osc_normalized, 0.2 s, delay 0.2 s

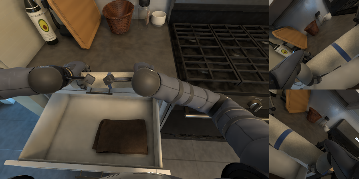R 464 -36 980, 21 -2 -98, 98 -7 21, 46, tips 15 17 124, 21 78 126, 4 78 126, -13 70 122, -28 72 109. L 482 188 980, 21 -2 -98, -98 7 -21, 53, tips 15 -11 124, 21 -78 125, 4 -79 126, -13 -73 122, -28 -74 109. Base. Camera 123 -2 1397, 58 -3 -81, -5 -100 0

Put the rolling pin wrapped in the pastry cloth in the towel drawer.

[-0.118, 0.041, -0.244, 0.007, 0.043, -0.008, 0.35, 0.000, 0.000, 0.000, 0.000, 0.000, 0.000, 0.000, 0.000, 0.000, 0.000, 0.000, 0.000, 0.000, 0.000, 0.000, -0.113, 0.039, -0.245, 0.003, 0.054, -0.016, 0.21, 0.000, 0.000, 0.000, 0.000, 0.000, 0.000, 0.000, 0.000, 0.000, 0.000, 0.000, 0.000, 0.000, 0.000, 0.000, 0.000, 0.000, 0.000]
